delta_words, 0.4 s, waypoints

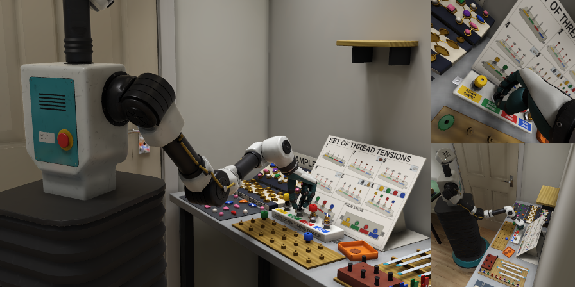R 266 548 1667, 0 100 0, 87 0 50, 15, tips 15 29 124, 24 59 125, 6 60 125, -10 41 60, -21 40 55. Base. Camera 617, 0 20 98, 100 1 0

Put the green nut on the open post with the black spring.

R left 9 up 31 away 1 tipaway 0 open 18t500493500i500512500m500511500r500498505l500499505 B500500500
